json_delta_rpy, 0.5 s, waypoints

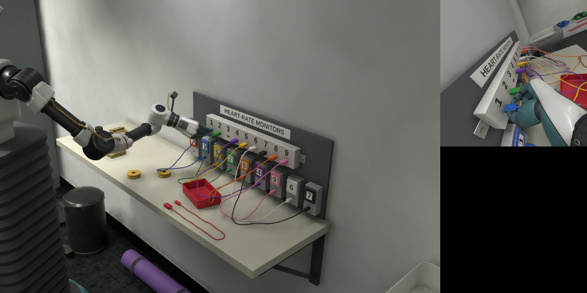R 496 -670 1063, 77 -46 -44, -52 -85 -3, 3, tips 13 35 124, 15 62 125, 6 45 63, -10 42 56, -22 42 51. Base. Camera -1256 -1431 1829, 85 34 -41, 37 -93 1

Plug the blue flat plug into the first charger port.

{"arm": {"position": {"x": -4.6, "y": -0.3, "z": -2.9}, "rotation": {"roll": -1.8, "pitch": 0.6, "yaw": 5.4}, "grip": 0.00, "thumb": {"thumb_x": 6.4, "thumb_y": 30.5, "thumb_z": -13.7}, "index": {"index_x": 6.0, "index_y": -31.6, "index_z": -14.8}, "middle": {"middle_x": 0.0, "middle_y": 0.1, "middle_z": 0.0}, "ring": {"ring_x": -0.1, "ring_y": 0.1, "ring_z": -0.1}, "little": {"little_x": 0.3, "little_y": 0.0, "little_z": -0.1}}, "base": {"forward": 0.2, "left": -0.2, "turn_left": 0.0}}
